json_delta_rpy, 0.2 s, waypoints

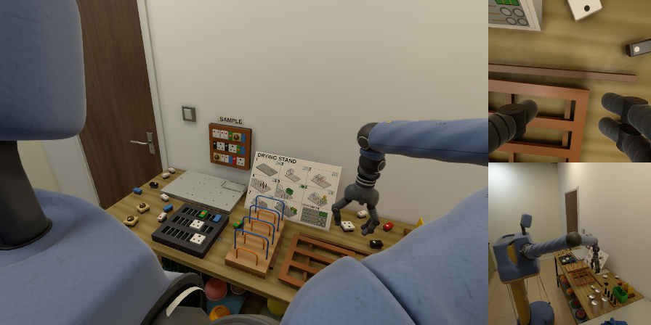R 767 -388 144, -3 2 -100, 3 -100 -2, 69, tips 0 -47 177, 15 45 178, -15 45 178. Base. Camera -19 -268 738, 82 34 -45, 39 -92 2

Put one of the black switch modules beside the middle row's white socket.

{"arm": {"position": {"x": 28.6, "y": -44.9, "z": -18.3}, "rotation": {"roll": -0.5, "pitch": -0.9, "yaw": 7.5}, "grip": 0.46, "thumb": {"thumb_x": 0.0, "thumb_y": -0.4, "thumb_z": 0.0}, "index": {"index_x": 0.0, "index_y": 0.6, "index_z": 0.0}, "middle": {"middle_x": 0.0, "middle_y": 0.6, "middle_z": 0.0}}}
